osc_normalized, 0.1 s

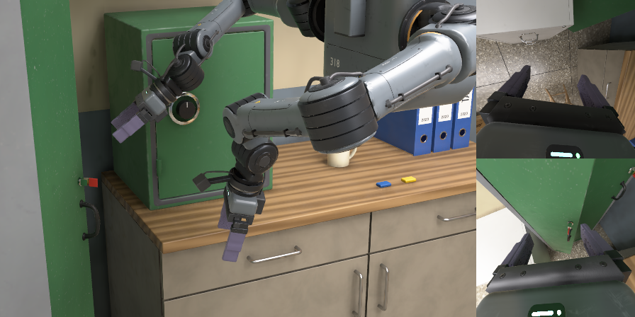R 465 -421 1152, 76 -19 -62, -24 -97 0, 94. L 372 1 1024, 15 -28 -95, -32 -92 22, 94. Base. Camera 915 1234 1647, -40 -86 -32, -91 42 -1

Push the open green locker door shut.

[0.041, 0.014, -0.045, 0.000, 0.000, 0.000, -0.15, 0.000, 0.000, 0.000, 0.000, 0.000, 0.000, -1.00, 0.000, 0.000, 0.000]
